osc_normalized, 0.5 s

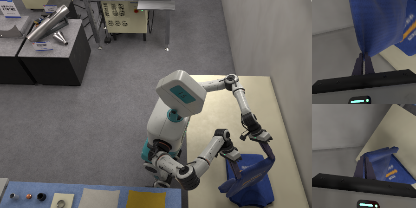R 487 -186 1204, 57 -40 -72, -54 48 -69, 6. L 642 -12 1202, 71 -33 -62, -48 42 -77, 7. Base. Camera 238 -689 2446, -22 52 -83, 93 36 -2

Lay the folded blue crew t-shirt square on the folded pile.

[0.203, -0.060, -0.041, -0.114, -0.149, -0.311, 0.92, 0.404, -0.289, -0.051, -0.140, -0.215, -0.256, 0.92, 0.000, 0.000, 0.000]
